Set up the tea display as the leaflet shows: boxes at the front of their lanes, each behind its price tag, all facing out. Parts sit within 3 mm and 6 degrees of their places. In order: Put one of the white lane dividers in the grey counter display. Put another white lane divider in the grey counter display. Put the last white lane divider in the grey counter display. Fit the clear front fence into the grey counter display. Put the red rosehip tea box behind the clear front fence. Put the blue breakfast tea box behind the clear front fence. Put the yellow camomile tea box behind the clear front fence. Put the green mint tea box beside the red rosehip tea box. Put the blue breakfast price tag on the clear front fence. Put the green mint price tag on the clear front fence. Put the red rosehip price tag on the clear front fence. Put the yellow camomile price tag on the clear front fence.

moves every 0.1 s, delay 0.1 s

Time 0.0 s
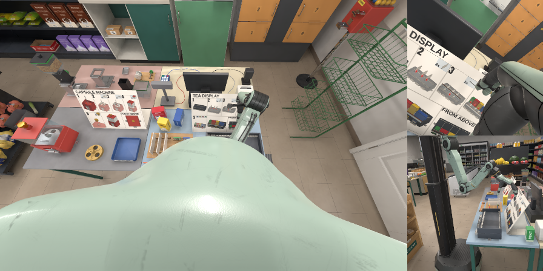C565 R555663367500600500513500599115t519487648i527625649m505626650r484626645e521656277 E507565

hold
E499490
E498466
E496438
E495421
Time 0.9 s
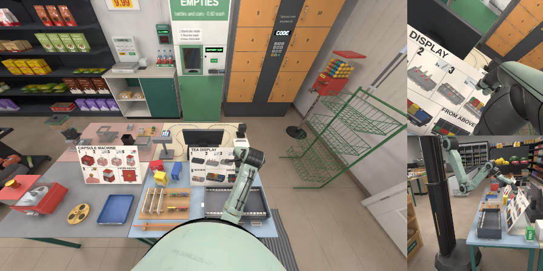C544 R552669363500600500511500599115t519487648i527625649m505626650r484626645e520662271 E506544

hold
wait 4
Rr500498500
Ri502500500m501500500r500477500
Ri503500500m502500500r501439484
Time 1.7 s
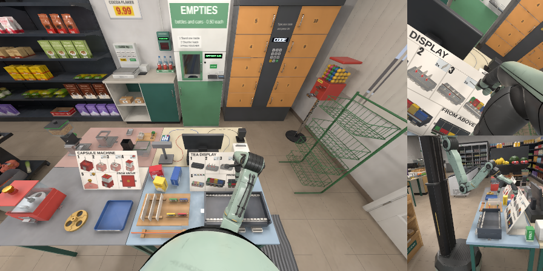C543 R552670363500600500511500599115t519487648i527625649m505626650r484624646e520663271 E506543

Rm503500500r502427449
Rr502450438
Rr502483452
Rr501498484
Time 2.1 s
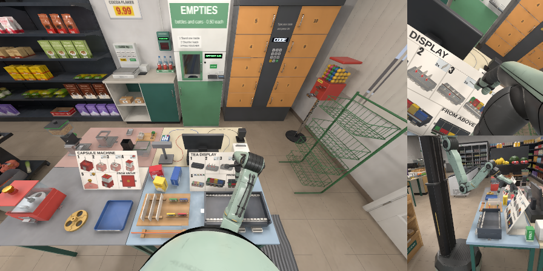C543 R552670363500600500511500599115t519487647i530625649m508626650r486548591e520663271 E506543

Rr501500494
R499500500t500502501i500496501m500498500
R492503499500503501500t500505501i500492501m500495500
R482507498500507501500t500508501i500490501m500492500
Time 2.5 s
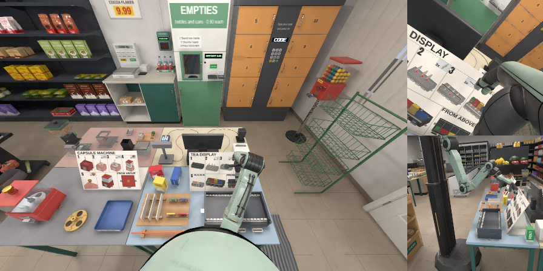C543 R551670363500600500511500599115t519488648i530623650m508625650r487548580e520663271 E506543

R467512496501513502500t500510501i501490500m500490500
R456517494501517503500t500510501i501490500m500489500
R450519491501519504500t500507500i500490499m500489500
R449520489502520504500t500505499i500490500m500489500
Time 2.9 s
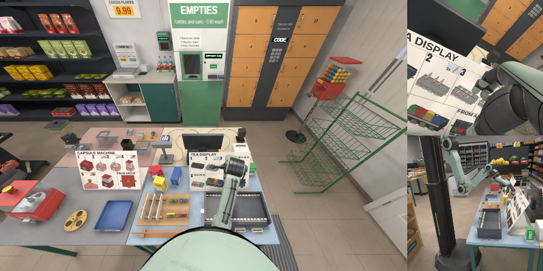C543 R536676361496600501532500595092t520500651i531609650m508612650r487548580e512666264 E506543

R451519488502519504500t500503498i500490500m500489500
R454519488502518503500t500506499i500489500m500489500
R455518487502518503500t500508500i500489500m500489500
R455518487502517504500t500510500i500489500m500489500
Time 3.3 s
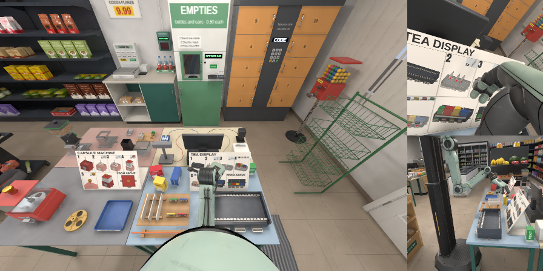C543 R514684356493600506558499581072t520506649i531596650m508598650r487548580e505668251 E506543

R456517487502517504500t500511500i500489500m500489500
R456517488502517503500t500511500i500489500m500489500
R455518488502517503500t500511500i500494500m500489500
R454519490502518503500t500511500i500495500m500495500
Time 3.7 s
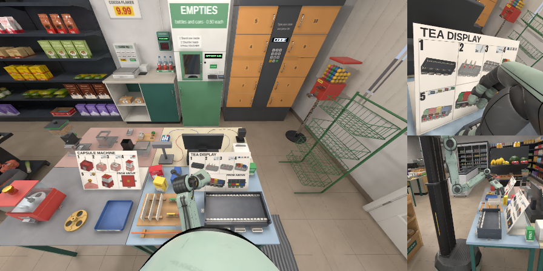C543 R494691351491599513578499563046t520519649i531582650m508585650r487548580e504668245 E506543

R452519492503519503500t500511500i500497500m500495500
R449519496503519503500t500511500i500497500
R446520500502520503500t500508498i499494498m500493498r500500499
R447520505502520503500t499500500i500499500m500499500r499500500
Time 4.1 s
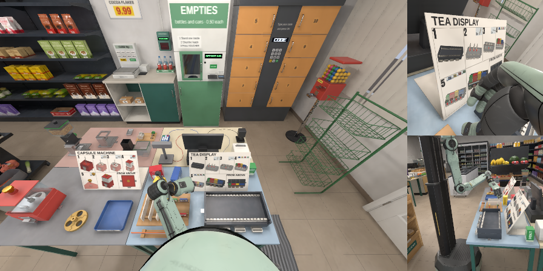C543 R473700348493598521593498538027t520532649i531578650m508578650r487548580e499668251 E506543

R450519510503518502500t500501500
R454516513502517502500t500506499i500499500m500498500r500501500
R460513514502515502500t500500501i500501500m500501500r501500500
R464512515502513502500t500500501
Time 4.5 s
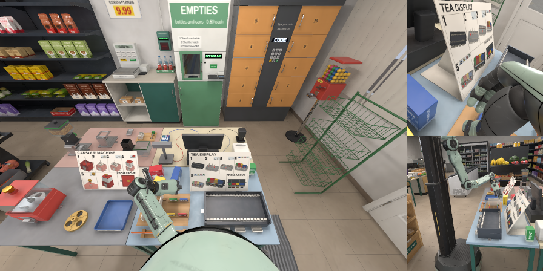C543 R452708353498596527599499511021t520536648i530576650m508576649r486549579e484663265 E506543

R470510514501510501500t500498501
R477507511501507501500
R487504507501505501500
R495501503
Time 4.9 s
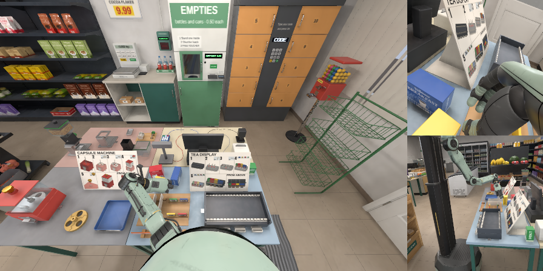C543 R441712358502595530600499496024t520535649i531577650m508578650r487548579e470656277 E506543

hold
hold
R501499500
R504494501
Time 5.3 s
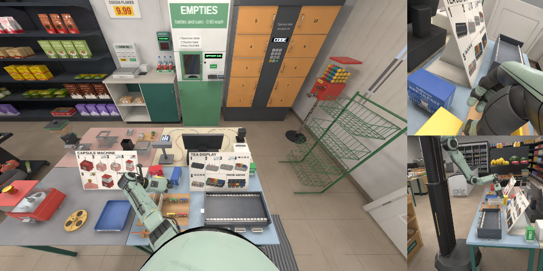C543 R440712359502595530600500495024t520535649i531577650m508578650r487548579e468655278 E506543

R509488502
R521484503500499500500
R533483504
R543489506500499500500
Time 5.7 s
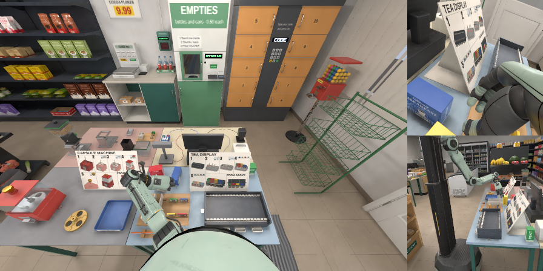C543 R447706360501595530600500496024t520535649i531577650m508578650r487548579e472656277 E506543

R551496508500499500500
R554499508
R553500508500499499500
R551500507
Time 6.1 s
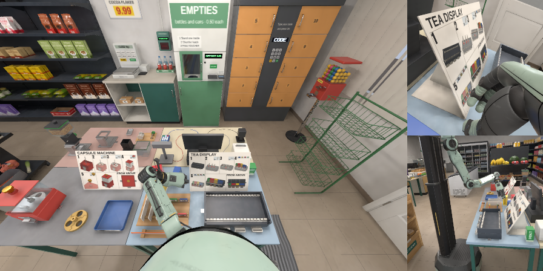C543 R468704363500596529600501498024t520535649i531577650m508578650r487548579e483661272 E506543

R546500506501499499500
R534500505
R522501503
R511500502
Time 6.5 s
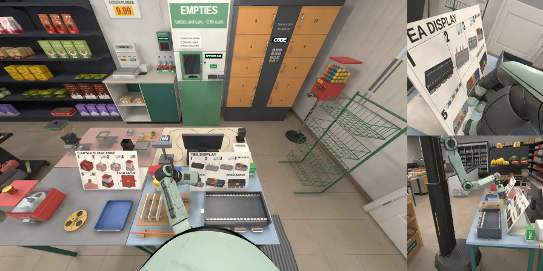C543 R486704365500595530600500499024t520535649i531577650m508578650r487548579e491664268 E506543

hold
R500500500500500500500
hold
hold
hold
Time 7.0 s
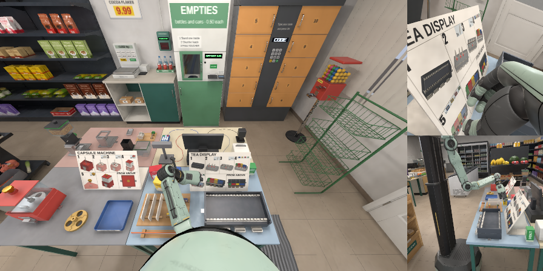C543 R488704366500595530600500499024t520535649i531577650m508578650r487548579e493664268 E506543

B500500496
B500500489
B500500481
B500500474
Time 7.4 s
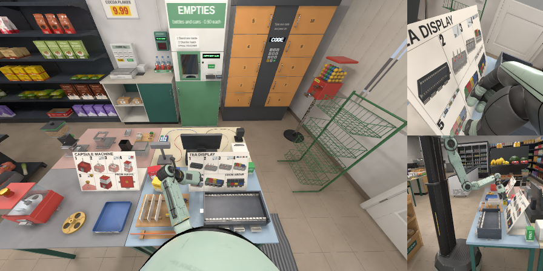C543 R488704365500595530600500499024t520535649i531577650m508578650r487548579e493664268 E506543

R501500500 B500500467
B500500461
B500500455
R501500500 B500500449
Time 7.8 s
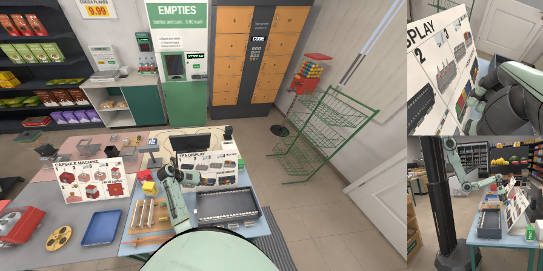C543 R488704365500595530600500499024t520535649i531577650m508578650r487548579e492664267 E506543

B500500444
B500500441
B500500438
B500500435
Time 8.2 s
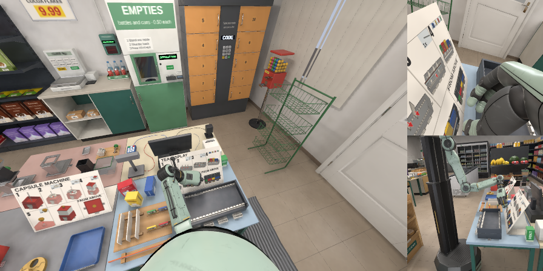C543 R488704366500595530600500499024t520535649i531577650m508578650r487548579e492664267 E506543

B500500433
B500500433
B500500433
B500500434
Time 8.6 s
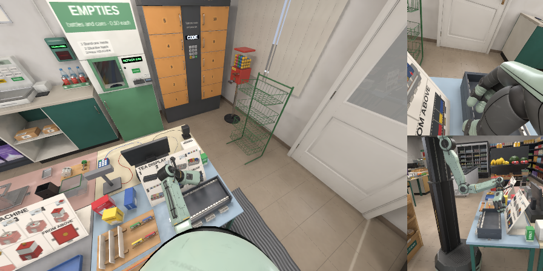C543 R488704365500595530600500499024t520535649i531577650m508578650r487548579e492664267 E506543

B500500437
R500500500 B500500439
B500500442
B500500447
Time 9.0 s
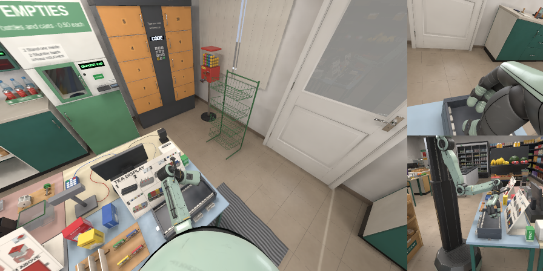C543 R488704366500595530600500499024t520535649i531577650m508578650r487548579e492664267 E506543

B500500453
B500500458
B500500464
R499500500 B500500471
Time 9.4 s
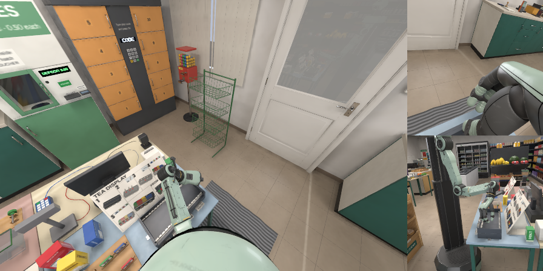C543 R488704366500595530600500499024t520535649i531577650m508578650r487548579e492664267 E506543

B500500478
B500500485
R499500500 B500500493
B497500499
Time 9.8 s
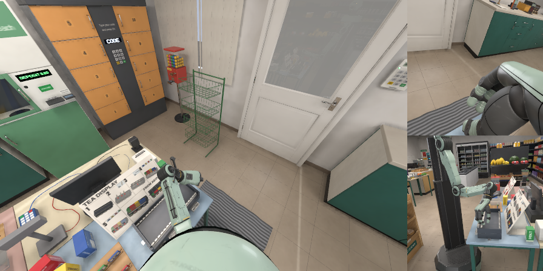C543 R488704366500595530600500499024t520535649i531577650m508578650r487548579e492664268 E506543

B490500501
B481500501
R500498497 B471500501
B463500501
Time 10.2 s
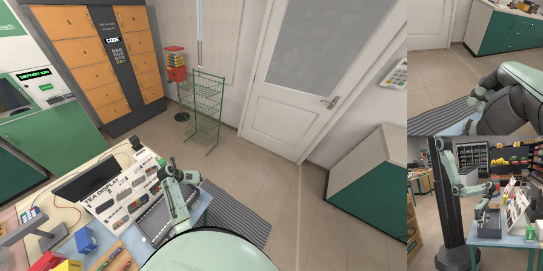C543 R487705365500596529600500499024t520535649i531577650m508578650r487548579e493664268 E506543

B456500501
B451500501
B445500501
B442500501
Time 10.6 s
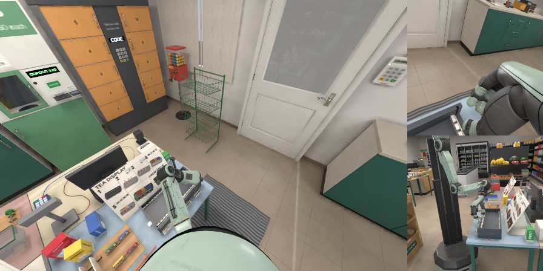C543 R487704365500596530600500499024t520535649i531577650m508578650r487548579e493664270 E506543

B440500501
B439500501
B440500501
B443500502
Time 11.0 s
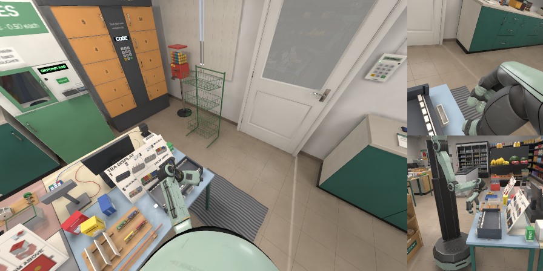C543 R488704366500595530600500499024t520535649i531577650m508578650r487548579e493664271 E506543

B447500502
B452500501
B459500501
B466500500
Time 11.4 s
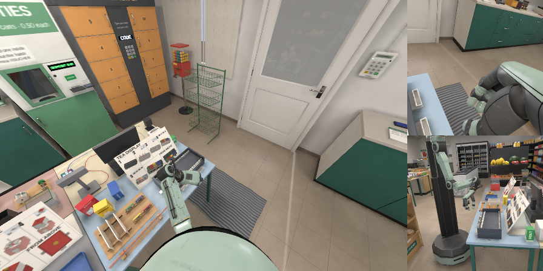C543 R488704366500595530600500499024t520535649i531577650m508578650r487548579e493664271 E506543

B474500500
B483500500
B492500500
B498500503
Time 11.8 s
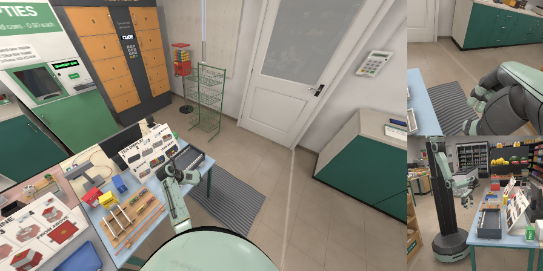C543 R488704366500595530600500499024t520535649i531577650m508578650r487548579e493664269 E506543

B501500509
B501500517
B500500525
R499499499 B500500533
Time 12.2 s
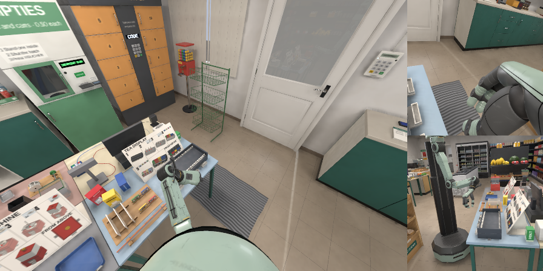C543 R487704365500595530600500499024t520535649i531577650m508578650r487548579e493664267 E506543

B500500539
B500500545
R499501500 B500500551
B500500556
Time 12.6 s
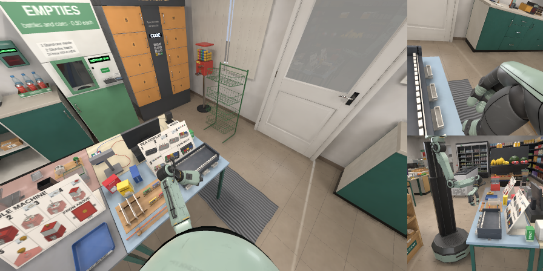C543 R487704365500595530600500499024t520535649i531577650m508578650r487548579e493664268 E506543

B500500560
B500500563
B500500565
B500500566
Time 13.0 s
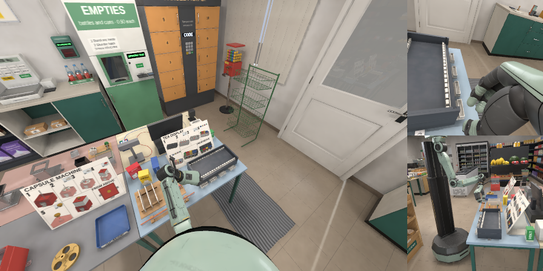C543 R487704365500595530600500499024t520535649i531577650m508578650r487548579e494664268 E506543

B500500567
B500500566
B500500565
B500500563
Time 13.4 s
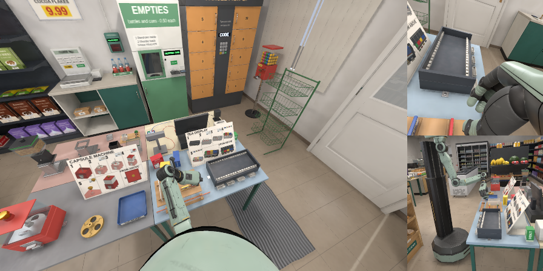C543 R487704365500595530600500499024t520535649i531577650m508578650r487548579e494664268 E506543

B500500559
B500500555
B500500550
B500500545
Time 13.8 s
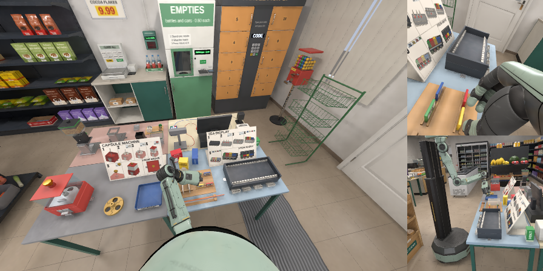C543 R487704365500595530600500499024t520535649i531577650m508578650r487548579e493664268 E506543

B500500539
B500500533
R501500500 B500500525
B500500517
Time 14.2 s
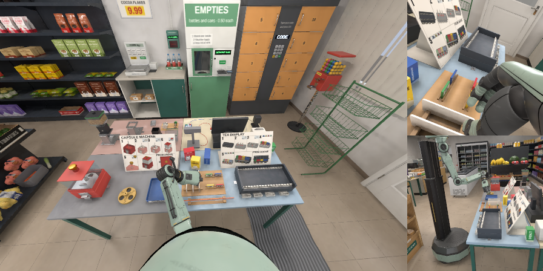C543 R487704365500595530600500499024t520535649i531577650m508578650r487548579e493664268 E506543

R502500501 B500500509
hold
hold
hold
R503504503
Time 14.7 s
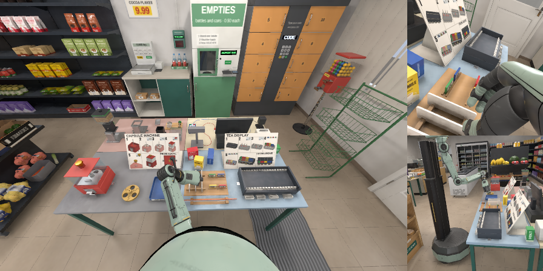C543 R488704366500595530600500499024t520535649i531577650m508578650r487548579e493664268 E506543

R508509508
R515516515500499500500
R519521520
R522524522500499500500
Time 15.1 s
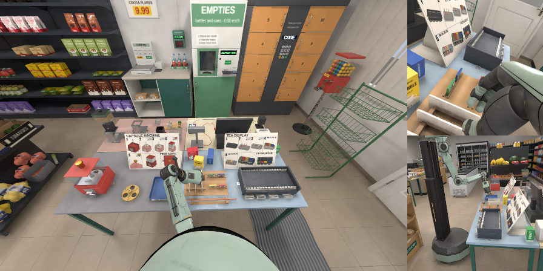C543 R491708369500596530600500500024t520535649i531577650m508578650r487548579e493664269 E506543

R521523521500499500500
R516517516
R510510510501499500500
R504505505
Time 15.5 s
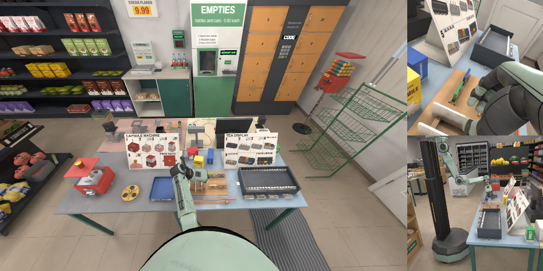C543 R500718378499596529600500501024t520535649i531577650m508578650r487548579e495663274 E506543

hold
hold
R500508500t500503500i500499500m500499500
R500516500t500506500i500496500m500495500
